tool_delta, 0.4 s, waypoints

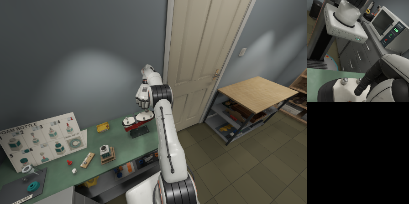R -50 607 636, -1 100 -6, -19 -6 -98, 21, tips 21 37 176, 22 96 178, 9 62 105, -14 57 94, -31 56 84. Base. Camera 835, 0 65 76, 100 0 0

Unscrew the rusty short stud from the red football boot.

R500499515500501500493t500504500i499494500m500500500r500500500l500500500 B500500500
